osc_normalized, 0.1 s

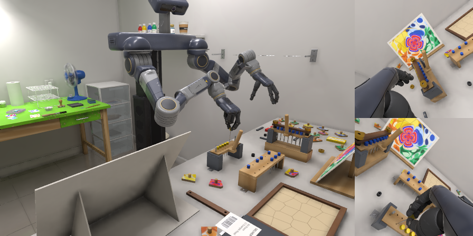R 431 34 157, 0 0 -100, 100 1 0, 2, tips 16 39 124, 23 53 125, 6 58 125, -10 43 56, -22 42 51. L 462 271 249, 0 0 -100, -100 0 0, 96, tips 15 12 123, 21 -106 124, 4 -106 125, -13 -107 122, -28 -104 102. Base. Camera 958 -848 509, -67 68 -29, 71 70 -1

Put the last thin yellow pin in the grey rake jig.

[-0.003, 0.003, -0.008, 0.000, 0.000, 0.000, 1.00, 0.000, 0.000, 0.000, 0.000, 0.000, 0.000, 0.000, 0.000, 0.000, 0.000, 0.000, 0.000, 0.000, 0.000, 0.000, 0.000, 0.000, 0.000, 0.000, 0.000, 0.000, -1.00, 0.000, 0.000, 0.000, 0.000, 0.000, 0.000, 0.000, 0.000, 0.000, 0.000, 0.000, 0.000, 0.000, 0.000, 0.000, 0.000, 0.000, 0.000]
